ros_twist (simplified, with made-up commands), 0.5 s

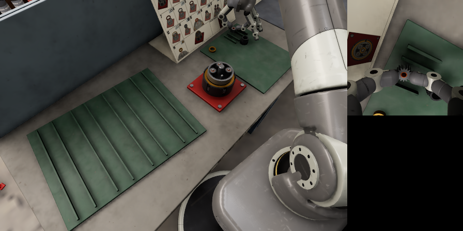R 644 -447 39, 0 0 -100, -86 -51 0, 15, tips 0 -22 158, 30 114 166, 0 16 161, -30 109 169. Base. Camera 137 269 670, 41 -29 -86, -60 -80 -2

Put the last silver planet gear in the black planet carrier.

twist: {linear: {x: -0.017, y: 0.025, z: 0.034}, angular: {x: 0.00, y: 0.00, z: 0.03}}
gripper: {position: 0.000}
thumb: {thumb_x: 0.000, thumb_y: 0.006, thumb_z: -0.002}
index: {index_x: 0.000, index_y: -0.019, index_z: 0.012}
middle: {middle_x: 0.000, middle_y: -0.009, middle_z: -0.003}
ring: {ring_x: 0.000, ring_y: -0.014, ring_z: 0.006}
cmd_vel: {linear: {x: 0.000, y: 0.000}, angular: {z: 0.000}}
